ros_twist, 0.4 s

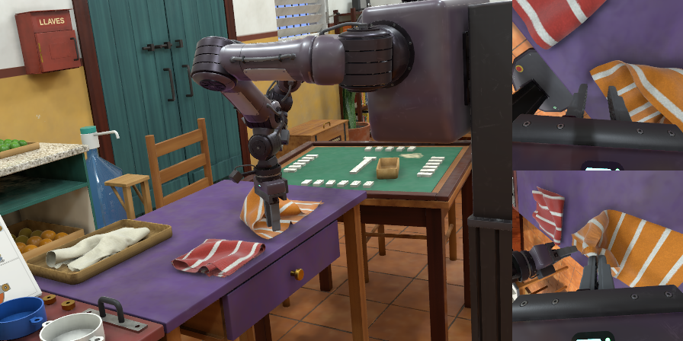R 561 -112 940, -14 58 -80, 41 -70 -58, 2. L 449 44 836, 0 0 -100, 82 -57 0, 30. Base. Camera -427 1213 1341, 60 -77 -24, -80 -59 -11

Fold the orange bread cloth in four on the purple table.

right_twist: {linear: {x: 0.000, y: 0.001, z: 0.000}, angular: {x: 0.00, y: 0.00, z: 0.00}}
right_gripper: {position: 0.002}
left_twist: {linear: {x: 0.020, y: 0.038, z: -0.028}, angular: {x: 0.01, y: -0.02, z: -0.38}}
left_gripper: {position: 0.030}
cmd_vel: {linear: {x: 0.000, y: 0.000}, angular: {z: 0.000}}
